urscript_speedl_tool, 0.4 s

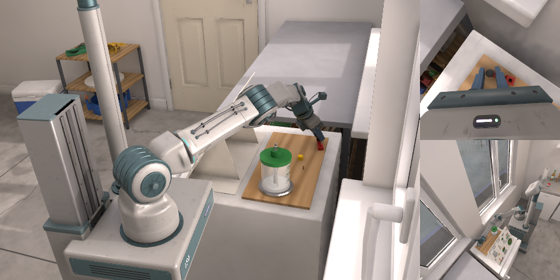R 347 844 1437, 47 87 16, 33 -1 -94, 23. Base. Camera 885, -4 50 87, 100 8 0

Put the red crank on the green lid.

speedl(in_tool([0.005, 0.000, -0.009, 0.00, 0.00, 0.00]), a=5)
rq_move(255)
set_base([0.000, 0.000, 0.000])
